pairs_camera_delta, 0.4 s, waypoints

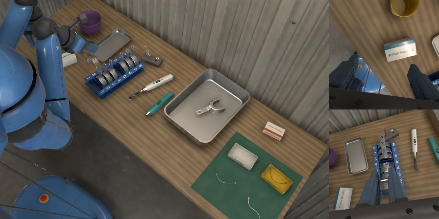R -268 -233 1195, 43 5 90, 70 62 -36, 19. L -494 -281 1349, 0 50 87, 99 -10 6, 94. Base. Camera 1145, 4 -54 -84

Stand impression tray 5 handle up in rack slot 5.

R: position x=+74 y=-59 z=+43 grip=-19 | L: position x=+0 y=+0 z=+0 | base forward=+0 left=+0 turn_left=+0.0
